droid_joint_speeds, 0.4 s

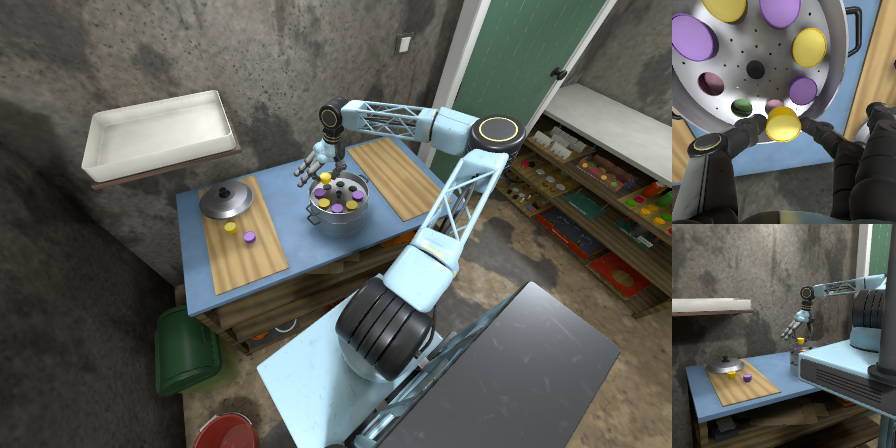R joints 79 77 85 105 -75 74 -47, 654 -296 198, 10 11 -99, 33 94 13, 42, tips 0 -35 176, 30 111 167, 0 31 178, -30 111 168. Torso joints 552. Camera -2 157 925, 48 -37 -80, -61 -79 0

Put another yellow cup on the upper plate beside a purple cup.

[0.00, 0.03, -0.07, -0.01, -0.04, -0.06, -0.01, 0.82, 0.000, 0.000, 0.000, 0.000, 0.000, 0.000, 0.000, 0.000, 0.000, 0.000, 0.000, 0.000, 0.000]
